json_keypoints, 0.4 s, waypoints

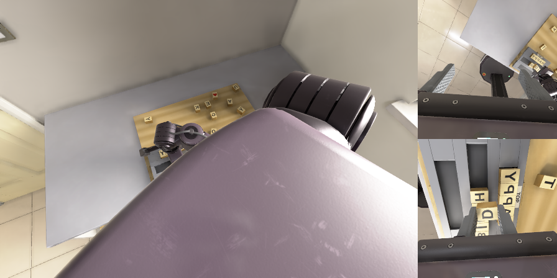R 367 -167 80, 10 -5 -99, 92 -39 11, 33. L 545 192 542, 0 0 -100, 0 -100 0, 110. Base. Head -50 64. Camera 94 -48 759, 28 -34 -90, -77 -64 0
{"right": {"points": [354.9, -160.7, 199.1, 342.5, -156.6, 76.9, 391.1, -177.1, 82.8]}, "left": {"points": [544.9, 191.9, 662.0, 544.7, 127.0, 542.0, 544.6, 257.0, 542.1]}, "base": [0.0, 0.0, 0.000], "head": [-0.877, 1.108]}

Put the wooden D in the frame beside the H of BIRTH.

{"right": {"points": [363.2, -115.1, 191.6, 358.8, -113.5, 70.0, 394.1, -131.6, 75.1]}, "left": {"points": [545.6, 192.1, 661.6, 545.6, 127.1, 541.6, 545.5, 257.1, 541.7]}, "head": [-0.875, 1.109]}
